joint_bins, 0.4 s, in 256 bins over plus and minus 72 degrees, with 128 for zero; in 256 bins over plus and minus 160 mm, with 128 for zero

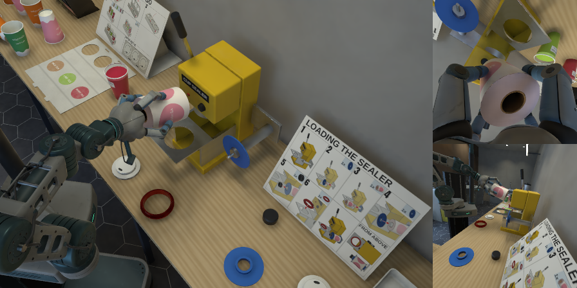R joints 24 -108 -33 140 16 9 -68, 348 312 325, 37 82 -43, -82 51 26, 94, tips 0 -56 157, 59 0 157, 0 57 157, -55 0 157. Torso joints 588. Base. Camera 624 -417 1150, -8 61 -79, 99 14 1

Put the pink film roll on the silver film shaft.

161 158 159 137 71 83 83 127 128 128 128 128 127 129 127 128 128 128 128 128 129 128 128 128
